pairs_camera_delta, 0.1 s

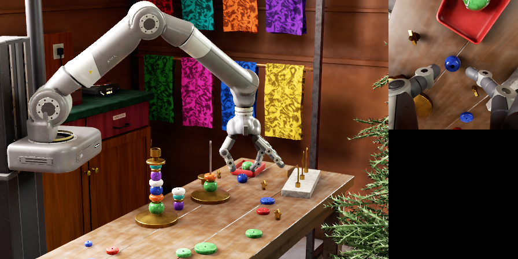R 165 122 2135, 0 97 23, 100 -1 2, 45, tips 0 -36 176, 30 125 157, 0 33 178, -30 125 157. Camera 669, 0 -97 -23

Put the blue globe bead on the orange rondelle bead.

position x=-1 y=+4 z=+0 rotation rx=+0.0 ry=+0.0 rz=-0.2 grip=+1 thumb thumb_x=+0 thumb_y=-1 thumb_z=+0 index index_x=+0 index_y=+0 index_z=+0 middle middle_x=+0 middle_y=+0 middle_z=+0 ring ring_x=+0 ring_y=+0 ring_z=+0
